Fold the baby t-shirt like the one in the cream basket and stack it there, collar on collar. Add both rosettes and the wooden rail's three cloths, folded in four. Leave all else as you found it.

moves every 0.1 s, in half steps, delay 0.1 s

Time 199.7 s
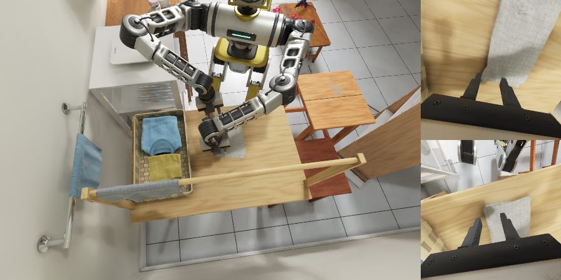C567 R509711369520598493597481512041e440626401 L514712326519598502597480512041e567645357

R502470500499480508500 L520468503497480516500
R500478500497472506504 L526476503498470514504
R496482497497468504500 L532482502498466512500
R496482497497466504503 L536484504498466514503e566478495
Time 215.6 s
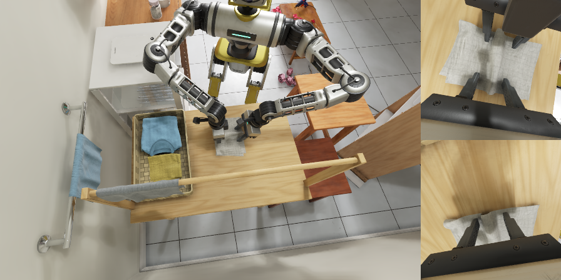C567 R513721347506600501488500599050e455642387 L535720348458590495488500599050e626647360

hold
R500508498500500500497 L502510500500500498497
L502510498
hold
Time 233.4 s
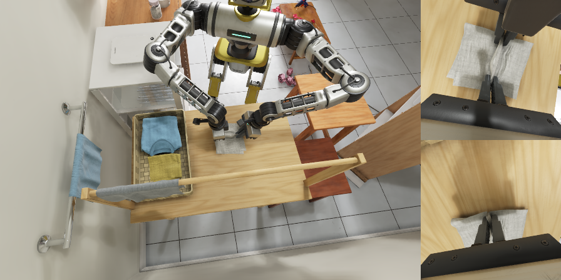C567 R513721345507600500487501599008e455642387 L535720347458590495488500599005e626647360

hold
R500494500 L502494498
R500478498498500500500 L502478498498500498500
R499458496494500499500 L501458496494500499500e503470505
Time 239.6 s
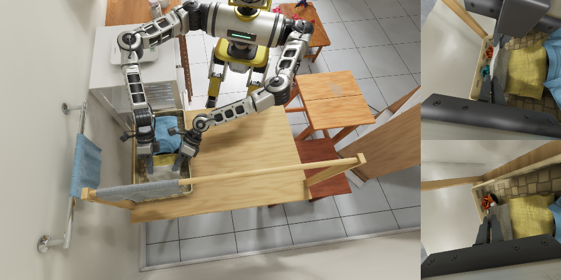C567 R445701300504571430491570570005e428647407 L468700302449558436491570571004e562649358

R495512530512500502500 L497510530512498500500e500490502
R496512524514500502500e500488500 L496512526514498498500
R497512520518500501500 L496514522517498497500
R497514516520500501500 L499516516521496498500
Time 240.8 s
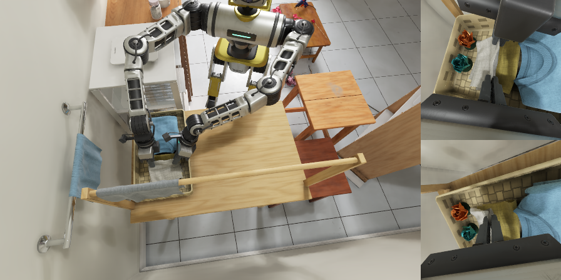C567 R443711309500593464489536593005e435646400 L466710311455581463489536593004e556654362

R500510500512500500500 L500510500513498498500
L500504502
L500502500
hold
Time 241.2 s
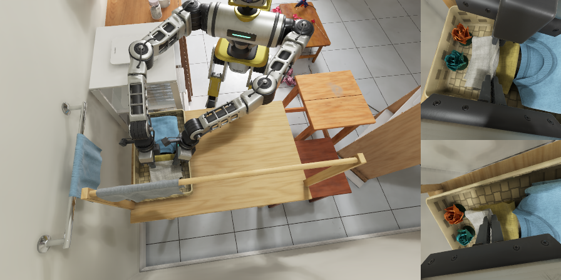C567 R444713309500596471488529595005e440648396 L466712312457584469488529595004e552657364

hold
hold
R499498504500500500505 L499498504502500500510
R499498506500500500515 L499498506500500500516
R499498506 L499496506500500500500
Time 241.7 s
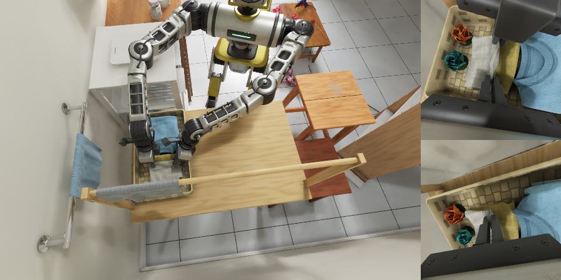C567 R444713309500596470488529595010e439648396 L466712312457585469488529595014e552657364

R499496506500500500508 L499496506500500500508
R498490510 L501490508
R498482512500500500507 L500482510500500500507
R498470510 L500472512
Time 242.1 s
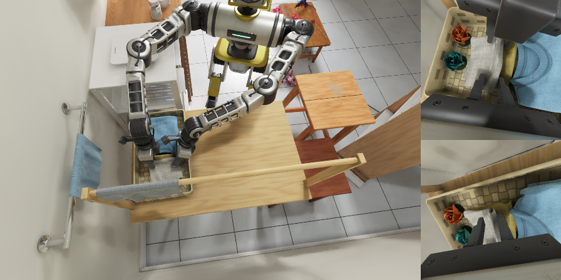C567 R443712311500596470488529595028e437646398 L465711314456584469488529595028e553655363

R500462510 L500462512
R499458508498500500500 L505456509498500500500
R499456506 L509456506
R499456504498498500500 L511458504498500500500
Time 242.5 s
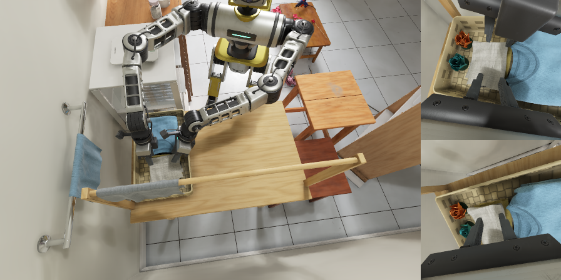C567 R443704313500595470488530595035e435642401 L466703316457584468488530595035e556651361

R500458502496498499500 L514458502496500499500e518468491
R502460500494500497500 L517460505494500499500e522466490
R504462501494500497500 L520460503494500497500e523464494
R506460501494500497500 L524462504494500497500e526468492
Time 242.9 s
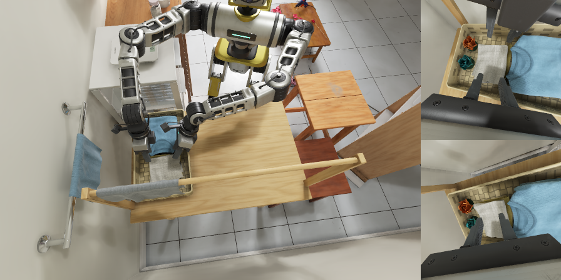C567 R443695313501594467488533594035e433638403 L469694317457583466488533594035e561644359

R508462501492500497500 L526462504492500499500
R508462501492498497500 L528462503492500499500
R508466501494498497500 L526466503494500497500
R506472501494500497500 L520472503496500497500
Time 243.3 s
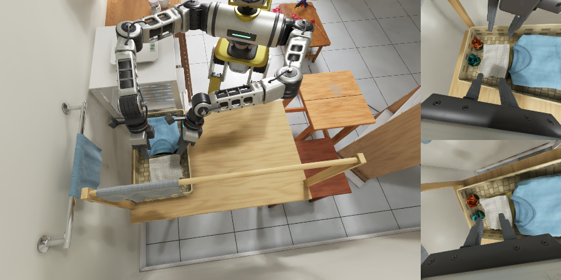C567 R444686314503593462488538592035e431635406 L474686318458582461489538592035e567638358

R506478501 L514480502496500499500
R502488500498500500500 L508488501
hold
hold
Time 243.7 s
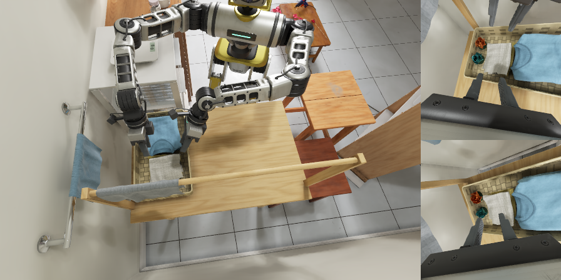C567 R445682314505591460489541591035e431634407 L478681318459581459489540591035e571634357

hold
R497486493494500501500 L499486492494500501500
R495470483486502502500 L499470484486502502500
R492450474479506504500 L500450476479504502500
R489438468473508505500e498476512 L501434470473506503500e511466508
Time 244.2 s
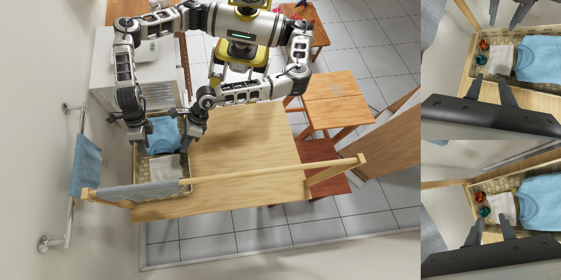C567 R445679312504589455489545589035e430633408 L478678316458579455489545589035e571633357

R488430465469508505500 L502428468469506503500
R487428467469506505500 L502428468469506503500
R488430465471506505500 L502430466471506505500
R488434463470508507500 L502432464471506505500
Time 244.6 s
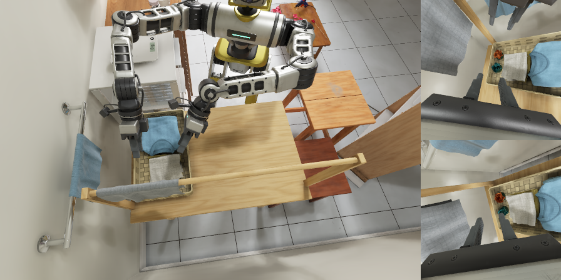C567 R442664305498578437492563577035e430629410 L478664310455567441492562578035e573627359

R490438462468508507500 L502440466469506505500
R490446462469508505500 L500446465469506503500
R488452461469508503500 L501454462469506501500e505486505
R489456459469510503500 L499458457469506501500
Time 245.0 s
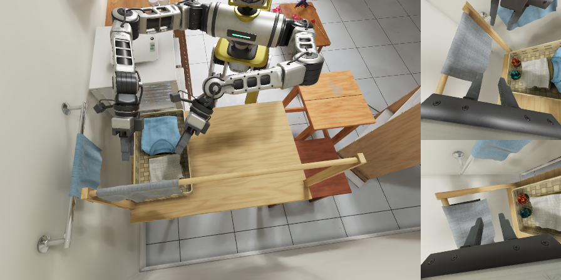C567 R440651297491561421493578562035e431627410 L478650302450551430493578562035e576623359

R489460457469512503500 L497462457471506501500
R492462454471510503500 L495466457472506499500
R490464454471510501500 L495468457470506499500
R491466458471510501500 L495468459469504501500
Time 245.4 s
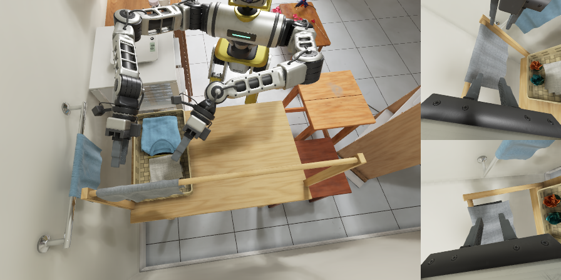C567 R438642288484542411495590543035e433626407 L478642293446535423496590544035e575623359

R492472466475508502500 L496474467476504500500
R496478475482506501500 L496480477484504499500
R496488487490504500500 L498488486492502501500
hold
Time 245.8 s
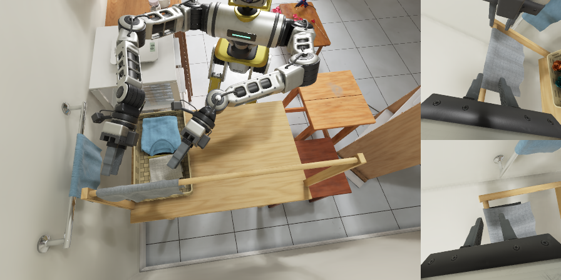C567 R436636280478526406497596527035e437628403 L477636286444521420498596527035e574625359

hold
hold
R501502494 L501502494
R500504486 L503504484
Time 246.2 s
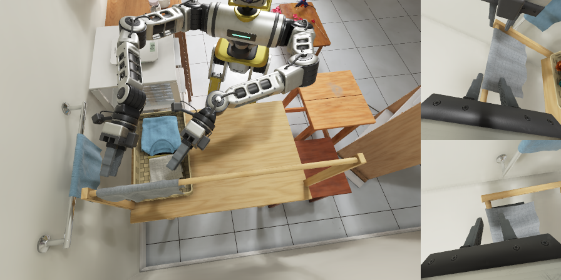C567 R436635280477524406497597526035e437629402 L477636285444520420497597526035e573625359

R502506478 L502506476
R501508472 L503508470
R500508467 L502510466
R502508468 L502510464
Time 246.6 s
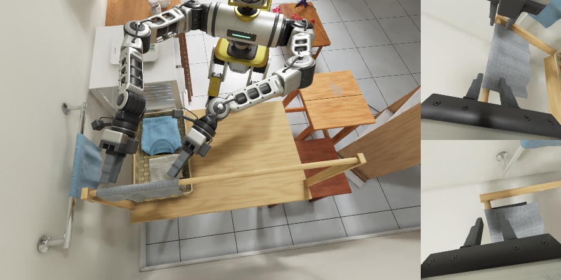C567 R436636274477524406497597526035e441630399 L478637279444520420497596526035e572627359

R501508470 L504508466
R499506469 L504508468
R501506474 L503504474
R501504482 L501504480
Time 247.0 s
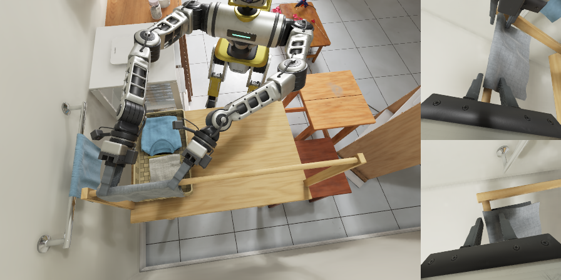C567 R436638268477524406497597526035e449633392 L478639272444520420497596526035e568631359

R499506492 L499506492
R498508500 L500508498
R500508502 L500508502
R500506502 L500508502
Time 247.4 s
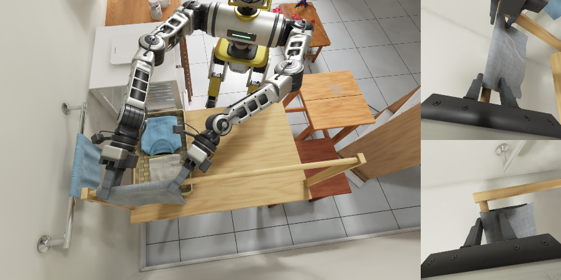C567 R436640266477524406497597526035e453635390 L478640270444520420497596526035e566632359

R500506502 Le500494502
hold
hold
hold
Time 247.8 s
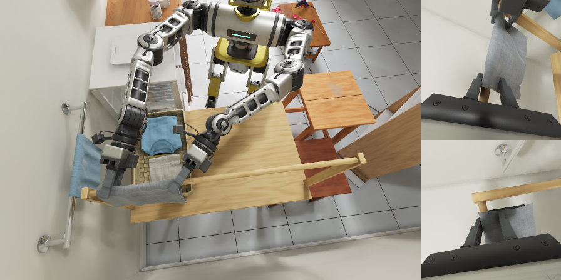C567 R437640267477524406497597525035e452635390 L478640271444520420497597526035e566632359

hold
hold
hold
hold
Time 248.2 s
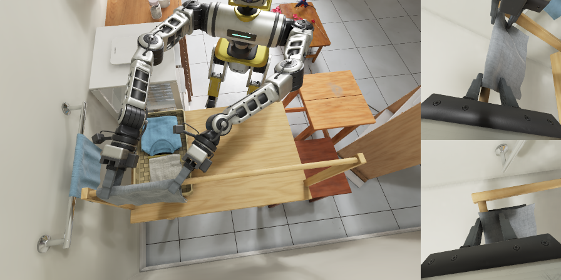C567 R437640267477524406497597525035e452635390 L478640271444520420497597526035e566632359

R500502502 L499504504
R499502504 L499502508
R497502506 L498502512
R497502508 L496502511
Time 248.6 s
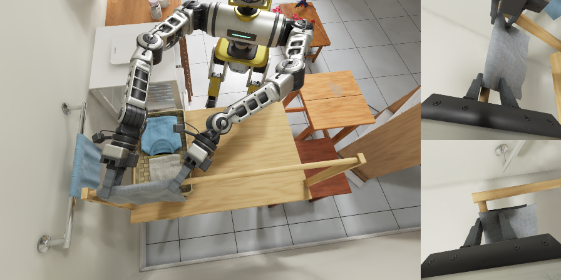C567 R437640267477524406497597525035e451635391 L478640271444520420497597526035e566631359

R499502508 L496502511
R497502506500500500497 L496502511500500500497
R497500504500500500508 L497500508500500500508
R498500502502500500497 L495502505502500498497
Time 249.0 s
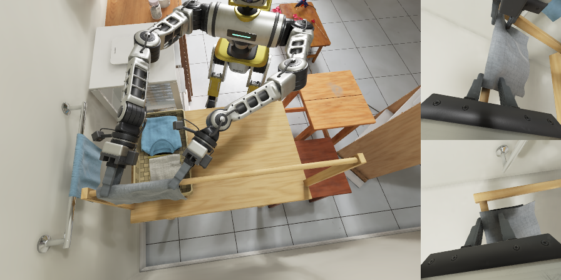C567 R436639268478523405496597525033e449634392 L478639273444519419496597525033e568630359

R498498498 L496500501
R500500498502500498497 L496500501500502500497
R500496498 L498498500
R500496498500500500497 L498498500500500500497
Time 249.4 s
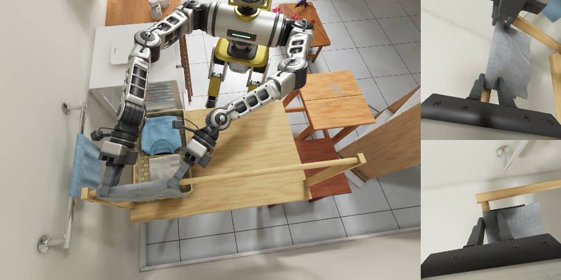C567 R436638268478524406497597526027e449634392 L478639273444519420497597525028e568630359

R500494498 L498496500
R500496498500500500497 L498498500502500498497
L500498500
R498500500500500500497 L500500500500500500497
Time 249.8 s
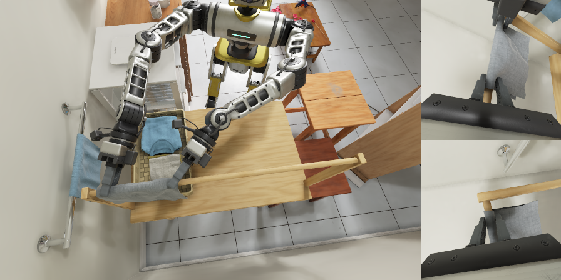C567 R436638268478524406496597525021e450633391 L478638273444520420497596526022e567630360

hold
R498500500500502500497 L500502500500500500497
hold
R500500500500500500500
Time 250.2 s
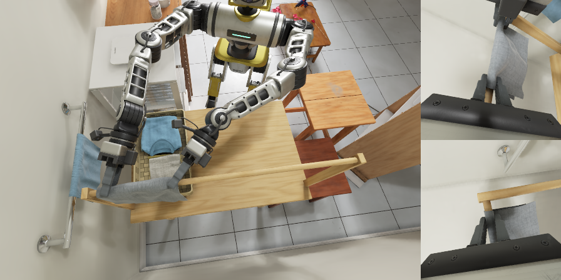C567 R436638268477524406497597525019e450633391 L478638273444520419497597526019e567629360

hold
hold
hold
hold
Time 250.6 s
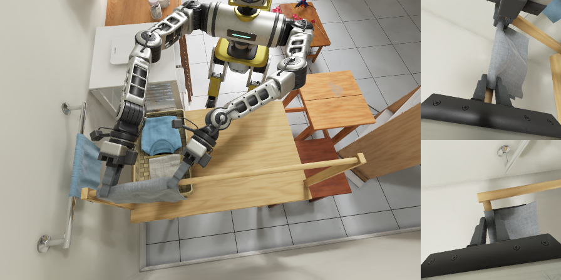C567 R436638268477524406496597525019e450633391 L478638273444519419497597526019e567629360

hold
hold
R500500502 L499502504
R499498506 L499502506
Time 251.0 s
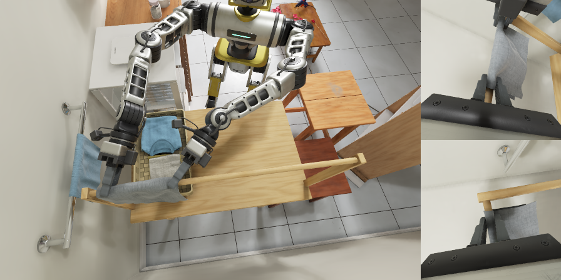C567 R436638268477524406496597525019e450633391 L478638273444519419497597526019e567629360

R499498508 L499500508
R498498510 L498500512
R498496510 L498500512
R498496510e490490508 L498500512
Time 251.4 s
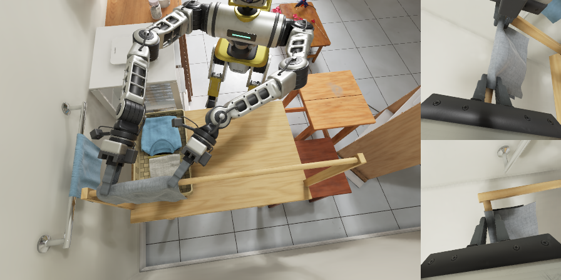C567 R436637269478524406496597525018e448633393 L478637274444520419497597526018e568629359

R496496510e492486509 L496500511
R496496510e492488509 L496500513
R498496510e490492508 L496498513
R498496512e486496508 L496500513
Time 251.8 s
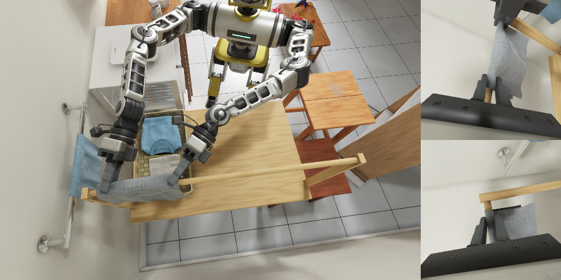C567 R436637270478524406496597525018e447631394 L478637276444519419497597525018e569628359

R498496510 L496500511
R498498510 L496500511
R499500506500500500497 L498500510502502500497
R497500506 L501500506
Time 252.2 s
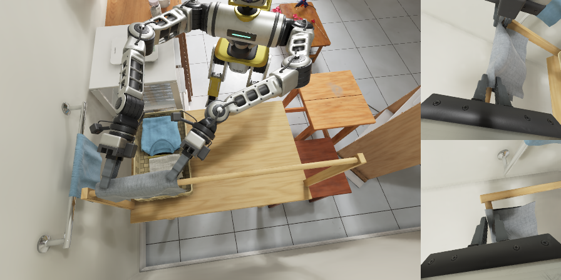C567 R436636273477524406497597525016e444630396 L477636278444520419497597526017e569627359

R499498506 L501498506500500500497
R501498508500500500497 L499498506
R501498508 L499498506500500500497
R499498506500500500497 L499496506
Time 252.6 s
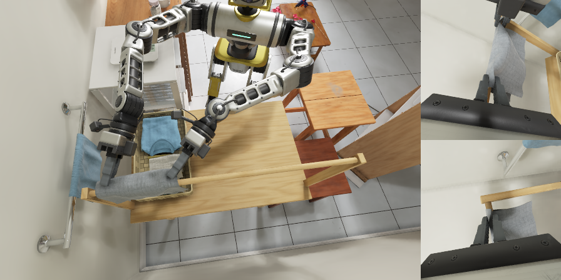C567 R436636274477524406497597525010e443629398 L477636279444520420497597526010e571627359

hold
R500500500500500500497 L500500502
hold
hold
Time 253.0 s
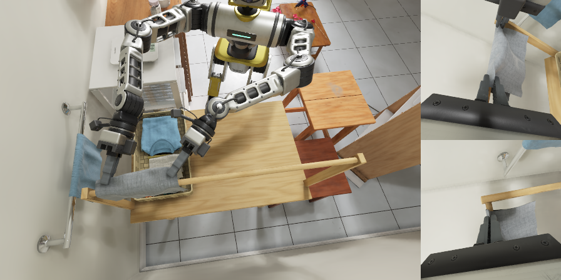C567 R435636275477524406497597525002e442629398 L477636280444520420497597526010e571626359

hold
hold
R500500500500500500508
hold
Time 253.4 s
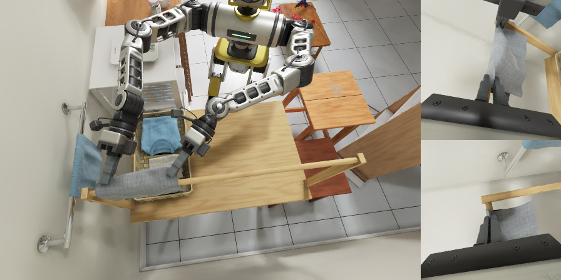C567 R435636275477524406497597525002e442629398 L477636280444520420497597526010e571626359

hold
hold
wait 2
R500500500500500500504 L500500500500500500497
hold
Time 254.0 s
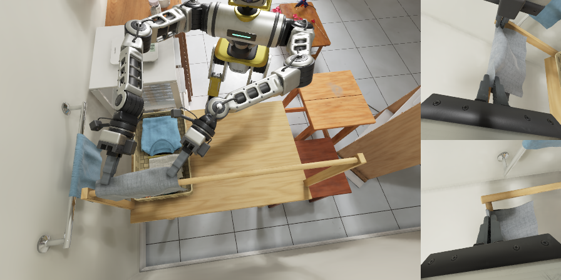C567 R435636275477524406497597525003e442629398 L477636280444520420497597526010e571626359

hold
hold
R499498504500500500490 L500498502
R501498506 L499496506
R499496508 L501494508
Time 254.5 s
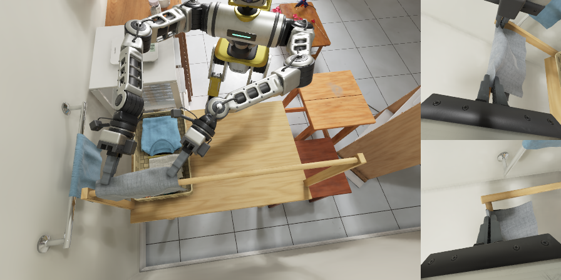C567 R435636275477524406497597525002e442629398 L477636280444520420497597526008e571626359

R499496508 L501496508
R499496508 L499496506
R499496506 L499496506
hold
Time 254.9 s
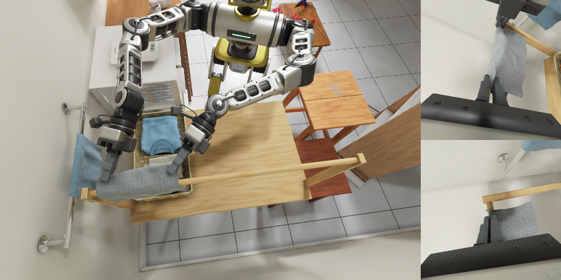C567 R435635277477524406497597525002e440628400 L477635282444520420497597526008e572625359

hold
hold
hold
hold
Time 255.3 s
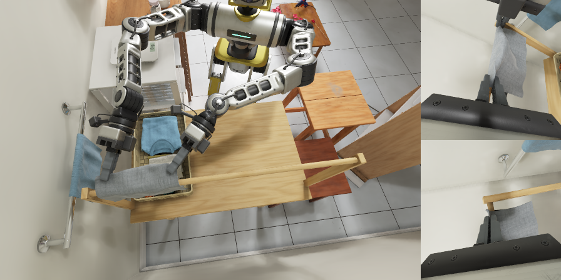C567 R435634277477524406497597525002e440628400 L477635282444520420497597526008e572625359

hold
hold
hold
hold
